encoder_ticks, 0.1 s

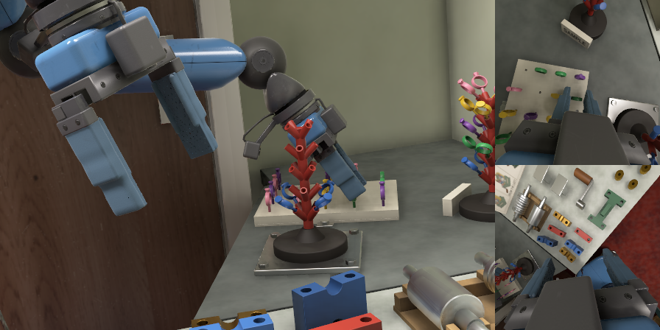R joints -2 -8 130 0 -102 31, 433 -205 213, 34 1 -94, -46 -87 -18, 94. L joints 8 11 74 10 -54 -18, 614 257 49, 53 -7 -85, -12 -99 1, 28. Torso joints 788. Base. Camera 548 -781 350, -8 97 -24, 99 5 -11
2030,1958,3523,2051,892,2406,94,2136,2176,2887,2162,1431,1838,28,788,0,0,2048

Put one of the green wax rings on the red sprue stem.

2031,1958,3523,2051,892,2405,94,2134,2179,2868,2158,1446,1843,28,788,0,0,2048
